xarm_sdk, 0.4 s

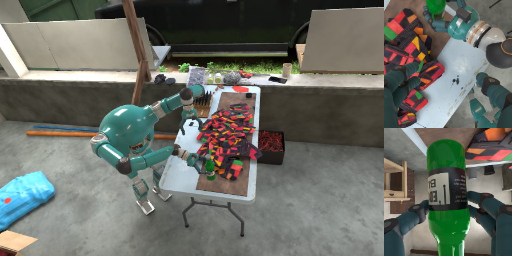R 684 167 149, 81 41 -43, -45 89 0, 47, tips 0 -31 145, 12 34 146, -12 31 146. L 505 206 316, 19 -13 -97, -39 -92 5, 84, tips 0 51 145, 12 -50 146, -12 -50 147. Base. Camera 1414 -443 1312, -61 44 -66, 66 75 -11
right.set_servo_cartesian([683.9, 167.3, 148.5, 179.9, 64.8, -153.4])
right.set_gripper_position(314)
right.move_thumb(0.0, -31.4, 144.7)
right.move_index(11.5, 33.7, 146.3)
right.move_middle(-11.5, 30.8, 145.9)
left.set_servo_cartesian([505.4, 205.6, 316.4, 177.1, -12.9, -22.6])
left.set_gripper_position(567)
left.move_thumb(0.0, 51.2, 145.1)
left.move_index(11.5, -50.3, 146.4)
left.move_middle(-11.5, -49.9, 146.6)
base.move(0.0, 0.0, 0.0)

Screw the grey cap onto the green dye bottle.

right.set_servo_cartesian([702.4, 179.3, 105.0, 178.9, 64.9, -154.7])
right.set_gripper_position(212)
right.move_thumb(0.0, 0.3, 132.9)
right.move_index(11.5, 6.0, 138.4)
right.move_middle(-11.5, 6.0, 138.2)
left.set_servo_cartesian([500.9, 215.1, 316.5, 175.7, -12.4, -17.1])
left.set_gripper_position(572)
left.move_thumb(0.0, 51.5, 145.1)
left.move_index(11.5, -50.7, 146.3)
left.move_middle(-11.5, -50.3, 146.6)
base.move(0.2, -0.1, 0.0)
